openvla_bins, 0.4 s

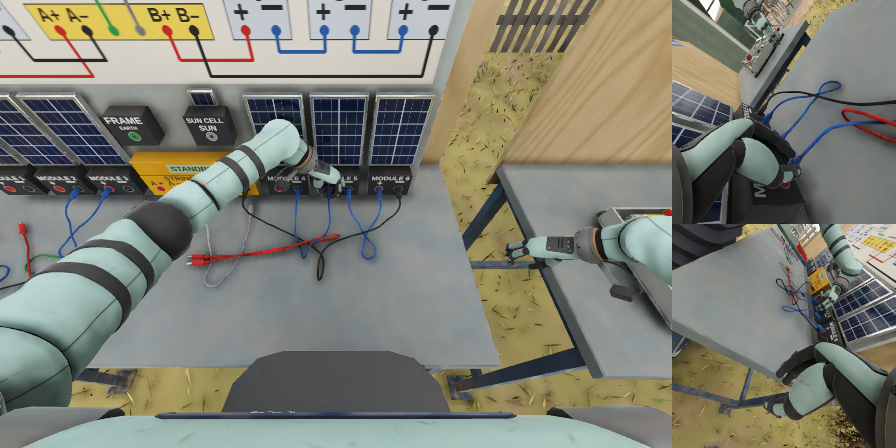R 408 85 602, 6 46 88, -91 -34 24, 27, tips 12 19 104, 18 59 105, 3 59 105. L -19 -79 720, 0 47 88, -100 0 0, 11, tips 14 -29 105, 19 -51 106, 6 -53 107. Base. Head 0 54. Camera 632, 0 -57 -82

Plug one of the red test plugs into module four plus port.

128 128 128 128 128 128 85 128 128 128 128 128 128 128 128 128 109 139 89 128 98 84 83 127 136 128 127 121 128 127 123 127 128 128 128 128 128
